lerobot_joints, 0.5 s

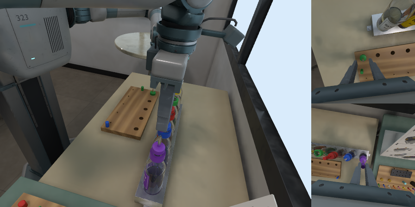R joints 112 29 -102 85 -72 91 -135, 665 -171 307, 0 -1 -100, 15 -99 1, 15. L joints 93 66 -106 130 83 -79 73, 446 336 94, 0 0 -100, 15 -99 0, 45. Torso joints 703. Base. Camera 735 -447 559, -26 77 -59, 92 38 9
{"right_j1.pos": 111.6, "right_j2.pos": 29.4, "right_j3.pos": -102.4, "right_j4.pos": 84.7, "right_j5.pos": -71.5, "right_j6.pos": 90.5, "right_j7.pos": -135.4, "right_grip.pos": 11, "left_j1.pos": 93.1, "left_j2.pos": 66.3, "left_j3.pos": -105.8, "left_j4.pos": 130.1, "left_j5.pos": 82.7, "left_j6.pos": -79.2, "left_j7.pos": 73.0, "left_grip.pos": 35, "t1.pos": 703.4, "forward.pos": 0.0, "left.pos": 0.0, "turn_left.pos": 0.0}

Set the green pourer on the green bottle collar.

{"right_j1.pos": 109.8, "right_j2.pos": 29.8, "right_j3.pos": -102.8, "right_j4.pos": 85.9, "right_j5.pos": -73.0, "right_j6.pos": 88.8, "right_j7.pos": -134.8, "right_grip.pos": 0, "left_j1.pos": 86.6, "left_j2.pos": 64.8, "left_j3.pos": -107.8, "left_j4.pos": 127.6, "left_j5.pos": 75.9, "left_j6.pos": -74.4, "left_j7.pos": 73.5, "left_grip.pos": 35, "t1.pos": 703.4, "forward.pos": 0.1, "left.pos": 0.0, "turn_left.pos": 0.0}
